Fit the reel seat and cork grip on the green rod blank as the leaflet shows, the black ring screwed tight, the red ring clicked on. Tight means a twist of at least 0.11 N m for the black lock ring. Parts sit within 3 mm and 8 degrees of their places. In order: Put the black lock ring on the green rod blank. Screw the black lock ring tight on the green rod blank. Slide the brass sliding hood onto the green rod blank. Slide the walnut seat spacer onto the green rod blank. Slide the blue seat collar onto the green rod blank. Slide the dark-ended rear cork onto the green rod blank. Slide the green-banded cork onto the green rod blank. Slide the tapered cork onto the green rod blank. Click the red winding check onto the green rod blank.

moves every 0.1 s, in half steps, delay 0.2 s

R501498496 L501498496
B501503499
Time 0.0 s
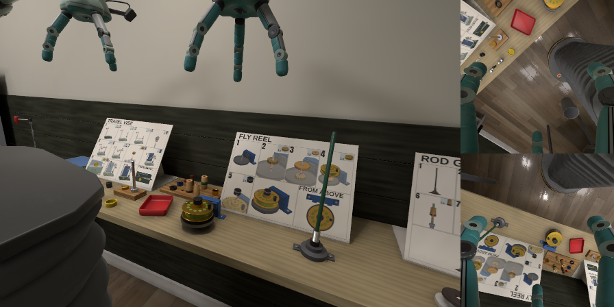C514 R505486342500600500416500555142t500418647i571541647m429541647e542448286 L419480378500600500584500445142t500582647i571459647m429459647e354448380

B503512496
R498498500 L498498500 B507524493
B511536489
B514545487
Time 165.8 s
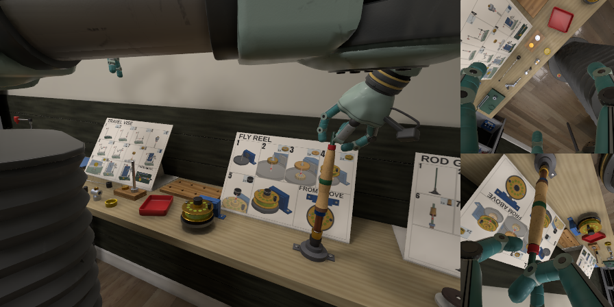C514 R562520362482583553402482495036t500470638i482490595m476514646e524481280 L397480425500600500576500436142t500582647i571459647m429459647e332448435

R483488479t500468508i567539552m469517500
R469478459t500466507i572542545m471517500e494490449
R456466439i559535518m483510499
R445460424
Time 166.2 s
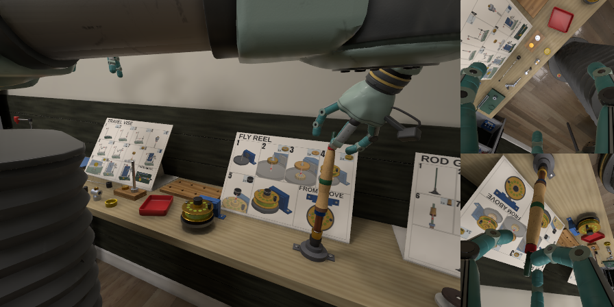C514 R561520360482583553402482495066t500448646i515508640m453527648e524481279 L397480426500600500576500436142t500582647i571459647m429459647e332448435

R441458417
R445462422i503502499
R454466437
R468478457
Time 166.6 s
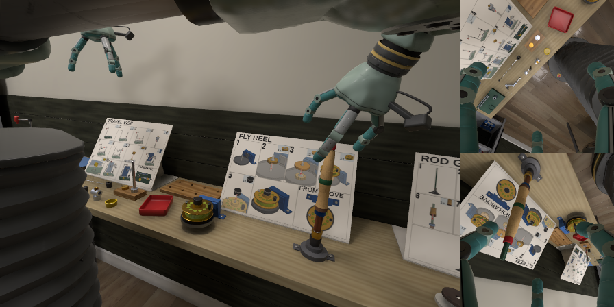C514 R553514348483583553402482496118t500433647i558534647m442534647e521480264 L397480425500600500577500436142t500582647i571459647m429459647e332448435

R481486477500500502500
hold
hold
hold
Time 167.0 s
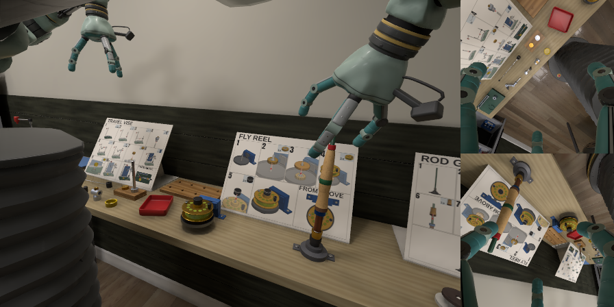C514 R548511341482583553402482496118t500433647i558534646m442534647e519480255 L397480425500600500576500436142t500582647i571459647m429459647e333448435

hold
R496496499
hold
hold
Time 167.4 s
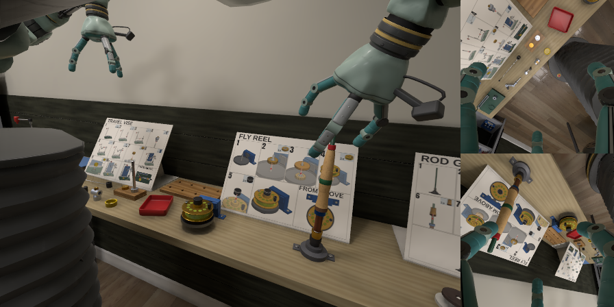C514 R548511341482583553402481496118t500433647i558534646m442534647e519480255 L397480425500600500576500436142t500582647i571459647m429459647e333448435

hold
hold
hold
hold
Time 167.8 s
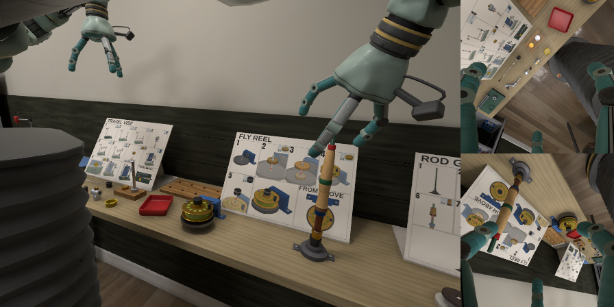C514 R548511341482583553402481496118t500433647i558534646m442534647e519480255 L397480425500600500576500436142t500582647i571459647m429459647e333448435

done
